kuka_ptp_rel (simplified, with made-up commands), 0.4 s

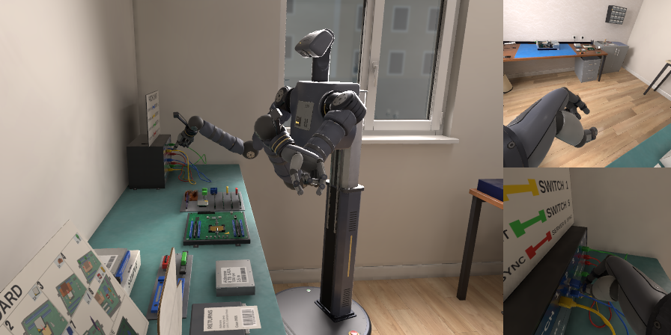R joints 21 28 8 97 -22 -97 103, 539 -562 174, 52 -25 -82, -39 -92 3, 0, tips 15 44 125, 16 57 127, 7 44 66, -10 40 59, -21 40 54. L joints 45 9 28 91 -72 -104 102, 462 608 286, 28 61 -74, 91 -42 -1, 17, tips 15 -24 124, 15 -70 125, 6 -43 74, -10 -40 66, -22 -39 59. Torso joints 788. Base. Camera 964 1390 577, -39 -89 -25, -92 40 1

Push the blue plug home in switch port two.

R: PTP_REL {A1 1.60, A2 -0.24, A3 -0.70, A4 -2.42, A5 -0.36, A6 0.93, A7 0.25}
R: GRIP(0.2)
R: SET_middle({middle_x 0.0, middle_y 1.1, middle_z -3.0})
R: SET_ring({ring_x -0.4, ring_y 1.0, ring_z -1.9})
R: SET_little({little_x -0.4, little_y 1.3, little_z -2.3})
L: PTP_REL {A1 0.12, A2 -0.05, A3 -0.13, A4 -0.39, A5 -0.10, A6 0.01, A7 0.26}
L: GRIP(17.2)
SET_base({forward -0.1, left 0.0, turn_left -0.05})
